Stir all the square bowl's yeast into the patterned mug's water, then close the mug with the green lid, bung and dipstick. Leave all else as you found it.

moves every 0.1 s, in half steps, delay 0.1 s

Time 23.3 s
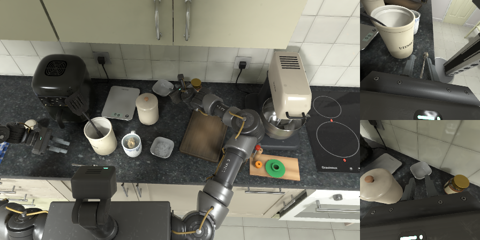C557 R498761467461556573581483556026e565702375 L382775388583555495491506401027e304743330

R545434416488534508500 L528584466494508534500e514498528
R545438414488532508500 L522562472496506526500e512502522
R543440414488528508500 L512532486498502514500
R541444412488526508500 L502510496
R539444410488524508500
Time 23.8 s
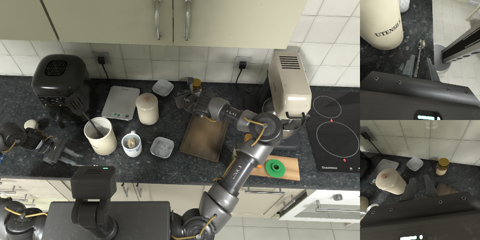C557 R509745446477560577594493534026e575688362 L388791382570570489485500401027e307743336

R541446408490524506500
R543444408492526506500e513440442
R541450414492526504500e505440444
R537456422494526504500e499444448
R529468442496520502500
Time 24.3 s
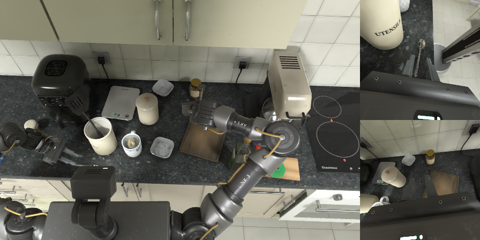C557 R520732425490564577599499514026e580675348 L387791382570570489485500401027e307743336

R514484472
hold
L502500502
hold
hold
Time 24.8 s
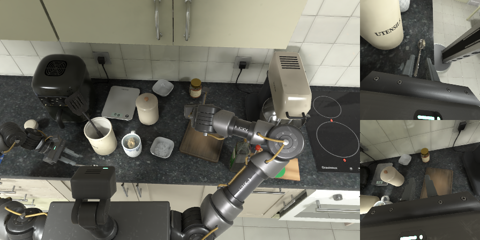C557 R522729420495564576600500507026e580670343 L387791382570570489485500401027e307743336

hold
R498498498
R498498498
hold
L500500498
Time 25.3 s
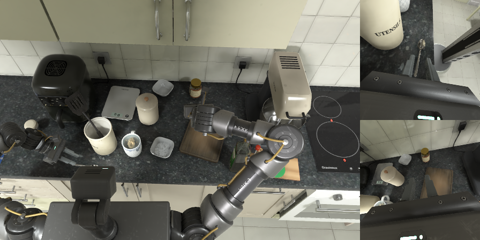C557 R522729419495564576600500507026e580670343 L387791382570570489485500401027e307743336

hold
hold
L504508500500502502500
L506520500
L512534498
